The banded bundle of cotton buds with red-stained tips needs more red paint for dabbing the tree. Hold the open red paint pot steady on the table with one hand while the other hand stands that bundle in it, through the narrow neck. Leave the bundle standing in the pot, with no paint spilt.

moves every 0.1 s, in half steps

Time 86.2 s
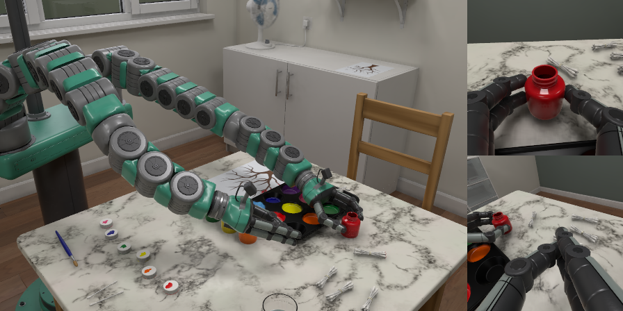C525 R532639445593536495491512401000t500517641i512521658m488521658e425576478 L575656477558533425420505440040t500529646i512471647m488472646e486614565

R565508529526524493500 L516502511
R565512531526524491500 L508502504
R565512529525526489500
R567508527525526489500 L500500500
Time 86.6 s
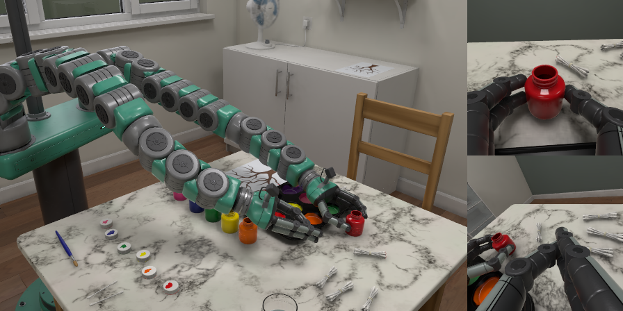C525 R546640451594532486476531408000t500517641i512521658m488521658e436583490 L577657479559533426421505439040t500529646i512471647m488472646e487616566

R567512527525524489500
R563516523523520489500
R561514521517518489500
R555522517512514491500
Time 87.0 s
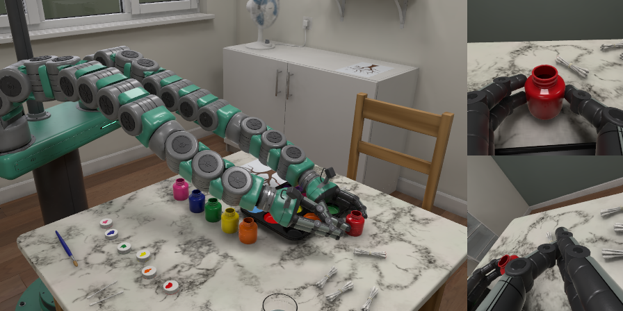C525 R559643456593529478466548419000t500517641i512521658m488521658e446593500 L577657479559533426421505439040t500529646i512471647m488472646e487616566

R552520510510510492500
R546524506508506494500
R542520506504506496500
R534520504502504498500
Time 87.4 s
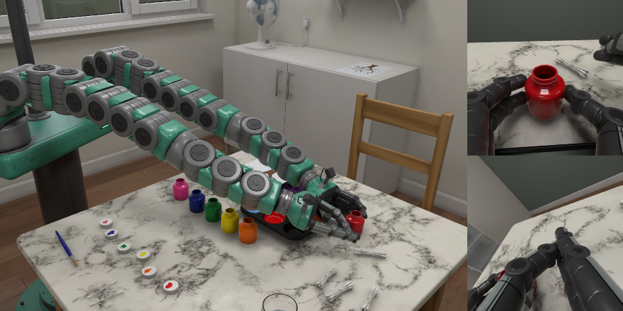C525 R570647458593527475464554424000t500517641i512521658m488521658e452604501 L577657479559533426421505439040t500529646i512471647m488472646e487616566

R528516503502502496500
R516512499
R508502500
hold
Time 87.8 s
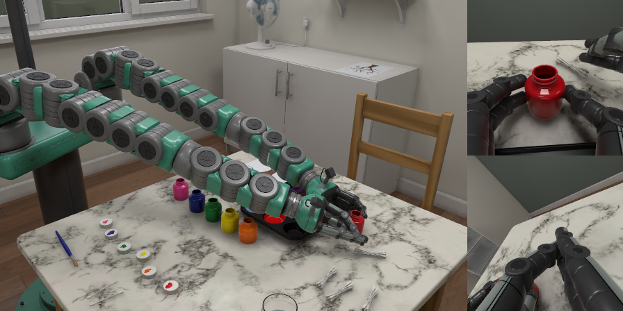C525 R574649459593526475464555425000t500517641i512521658m488521658e453611499 L577657479559533426421505439040t500529646i512471647m488472646e487616566

hold
L500500500
R500502500
R500504500 L500500500
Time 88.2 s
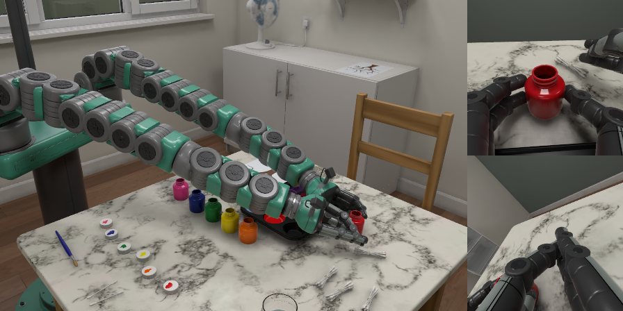C525 R574649458593526475464555425000t500517641i512521658m488521658e453611499 L577657479559533426421505439040t500529646i512471647m488472646e487616566

R502510498
R502512494
R502512496
R502508498
